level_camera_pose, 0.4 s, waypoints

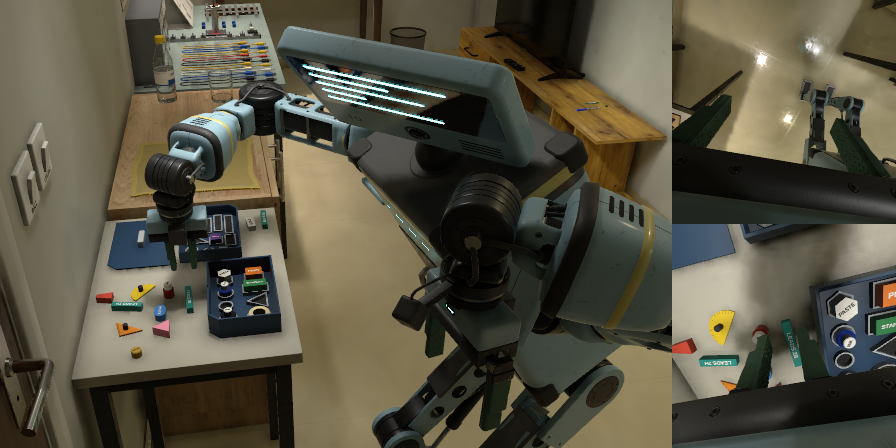R -305 786 1152, -1 100 9, 99 0 17, 29. L 140 545 569, 0 100 0, -37 0 93, 110. Base. Camera 1641, 0 52 86, 100 0 0
R424696538499600509599500517029 L535636392500600500463500593110 B500500500

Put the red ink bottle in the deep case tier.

R415700535500600500599500517029
